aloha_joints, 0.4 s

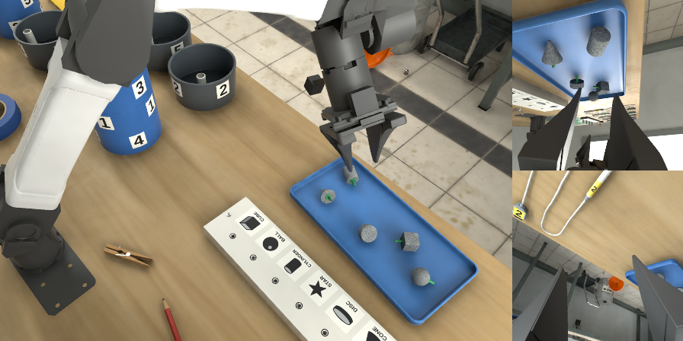R joints 5 -16 121 48 88 -42, 340 -299 119, 44 7 -89, -68 68 -28, 75. L joints 22 38 68 67 52 -98, 466 56 73, -14 -61 -78, 85 -47 21, 36. Camera 83 -119 539, 44 45 -78, 71 -70 0
[0.389, 0.655, 1.193, 1.169, 0.903, -1.716, 0.48, 0.094, -0.283, 2.115, 0.845, 1.543, -0.738, 1.00]

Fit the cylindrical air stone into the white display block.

[0.386, 0.655, 1.209, 1.168, 0.892, -1.776, 0.48, 0.094, -0.283, 2.115, 0.845, 1.543, -0.738, 1.00]
